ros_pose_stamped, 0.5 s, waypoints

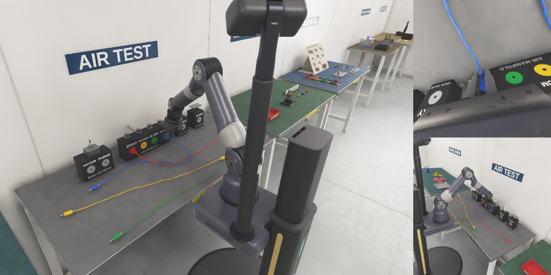R 606 -106 63, 30 0 -95, 1 100 1, 14. Base. Camera -366 724 800, 56 -66 -50, -75 -66 3
pose: {position: {x: 0.6064, y: -0.1065, z: 0.0634}, orientation: {x: 0.004, y: 0.988, z: 0.002, w: 0.154}}
gripper: {position: 0.0143}
base: {forward: 0.0000, left: 0.0000, turn_left: 0.000}

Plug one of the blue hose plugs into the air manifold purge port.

pose: {position: {x: 0.6265, y: -0.1063, z: 0.0651}, orientation: {x: 0.003, y: 0.986, z: 0.003, w: 0.168}}
gripper: {position: 0.0003}
base: {forward: -0.0002, left: 0.0000, turn_left: 0.000}
